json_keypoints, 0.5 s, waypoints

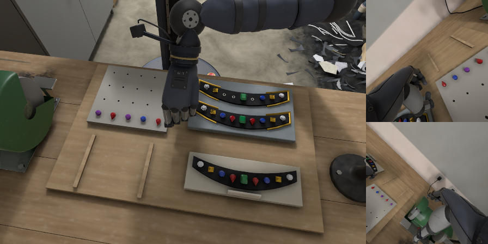R 451 -292 342, 0 0 -100, 100 0 0, 96, tips 15 -12 123, 21 106 124, 4 106 125, -13 107 122, -28 104 102. L 546 10 63, 1 0 -100, -99 16 -1, 9, tips 18 -30 107, 18 -65 108, 7 -44 74, -10 -41 66, -21 -39 59. Camera 863 32 585, -50 0 -87, 0 100 0
{"right": {"points": [451.3, -292.4, 462.3, 393.2, -292.4, 342.3, 509.2, -292.5, 342.3], "thumb": [14.9, -12.0, 123.1], "index": [21.1, 105.6, 124.2], "middle": [3.9, 106.3, 125.3], "ring": [-12.6, 106.7, 121.6], "little": [-28.1, 104.4, 102.2]}, "left": {"points": [543.9, 10.4, 183.0, 531.3, 12.4, 62.8, 559.8, 7.7, 63.2], "thumb": [17.5, -30.2, 106.8], "index": [17.9, -64.5, 108.0], "middle": [6.6, -43.6, 73.7], "ring": [-10.2, -40.5, 65.6], "little": [-21.2, -39.1, 59.1]}}

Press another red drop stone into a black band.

{"right": {"points": [451.3, -292.2, 463.0, 393.3, -292.2, 343.0, 509.3, -292.3, 343.0]}, "left": {"points": [545.6, -30.7, 169.8, 531.2, -28.2, 49.8, 560.5, -33.1, 49.8], "thumb": [17.6, -29.9, 106.9], "index": [18.0, -64.4, 108.0], "middle": [6.6, -43.7, 73.7], "ring": [-10.3, -40.7, 65.8], "little": [-20.8, -39.2, 59.2]}}
